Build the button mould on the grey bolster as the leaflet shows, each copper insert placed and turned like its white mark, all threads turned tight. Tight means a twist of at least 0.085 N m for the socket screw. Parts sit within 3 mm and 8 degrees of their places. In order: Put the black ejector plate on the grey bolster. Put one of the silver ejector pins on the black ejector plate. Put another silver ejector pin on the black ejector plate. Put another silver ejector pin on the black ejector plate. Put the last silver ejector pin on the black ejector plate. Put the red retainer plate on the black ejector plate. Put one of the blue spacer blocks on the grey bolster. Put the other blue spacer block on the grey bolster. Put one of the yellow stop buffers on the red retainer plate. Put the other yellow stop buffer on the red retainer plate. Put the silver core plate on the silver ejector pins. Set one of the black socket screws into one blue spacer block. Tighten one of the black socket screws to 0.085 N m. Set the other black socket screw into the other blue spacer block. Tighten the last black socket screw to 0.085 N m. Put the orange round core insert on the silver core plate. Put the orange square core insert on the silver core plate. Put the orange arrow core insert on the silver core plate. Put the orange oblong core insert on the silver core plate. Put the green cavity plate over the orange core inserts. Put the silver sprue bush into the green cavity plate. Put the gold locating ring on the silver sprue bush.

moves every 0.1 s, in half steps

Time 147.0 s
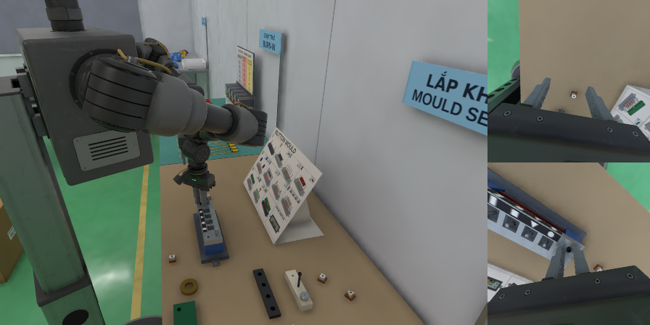C528 R456660474501600501412501548017e499571438 L441647532500600500597500526068e403540562

R500498500500496500500
R500498497500472500500
R500500497500442500500e503480510
R500500500500412500500
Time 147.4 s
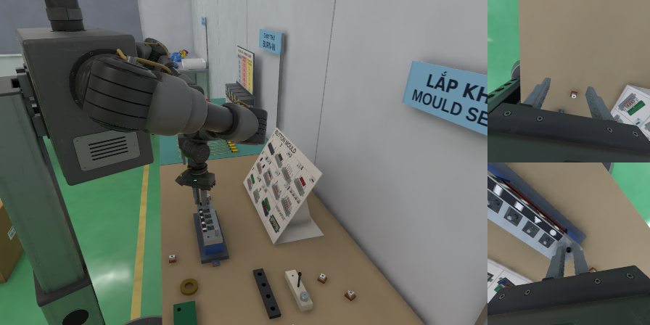C528 R456660474501600501404501529017e500569439 L441647532500600500597500526068e403540562

R502500501498394499500
R500500500498384499500
R498500499498382499500e496464519
R500498500500380500500
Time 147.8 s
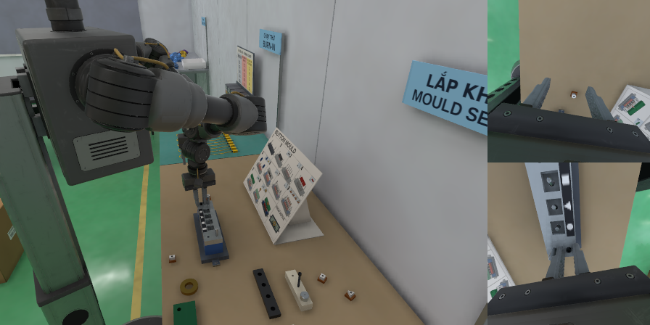C528 R456660474501600501412501452017e499563442 L441647532500600500597500526068e403540562

R500498500500380500500e499482509
R500500500498382499500e500500500
R501500498498384499500e499500502
R500500500500382500500e500500500
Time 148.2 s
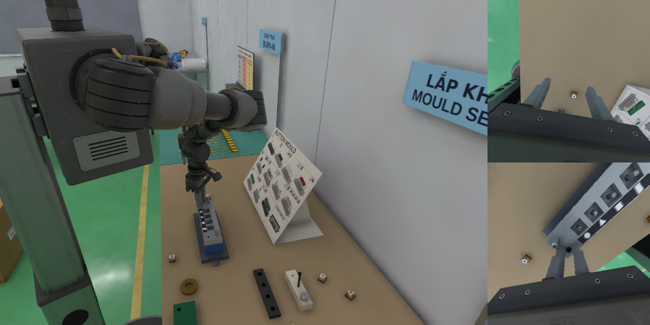C528 R456660474501600500478501402017e499561443 L441647532500600500597500526068e403540562

R500500500500380500500e500500500
R500500500500380497500e500500500
R501500498500380497500e501504498
R500498500500384500500
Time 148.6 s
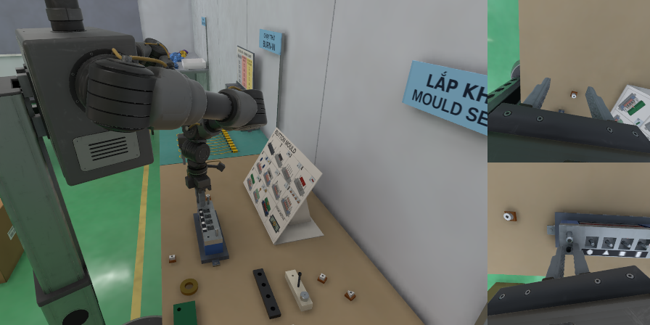C528 R456660474501600501561500420017e499561443 L441647532500600500597500526068e403540562

R500500500500384500500e501500498
R500500500498384499500e498502499
R500500497498382499500e500500500
R500498500500382500500e501502498
